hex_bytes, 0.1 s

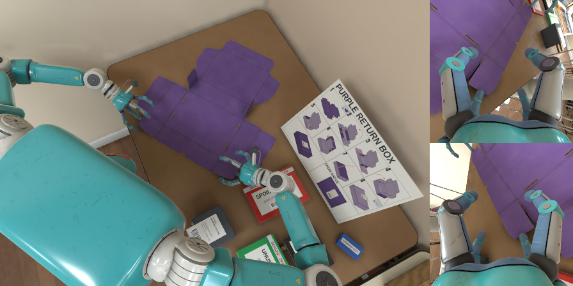R 51 940 237, -70 58 42, 50 81 -29, 105, tips 0 -57 123, 56 0 123, 0 62 122, -56 0 123. L -282 942 436, 69 59 -42, 51 -81 -30, 104, tips 0 57 123, 56 0 123, 0 -61 122, -56 0 123. Base. Camera 1018, -1 94 33, 100 1 0

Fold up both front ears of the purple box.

7FF7BE7F08127F98084D98008008008008008008007F28018008008007FF83D7EC7F47FA8084E8800800800800800800800800800800800800800800800
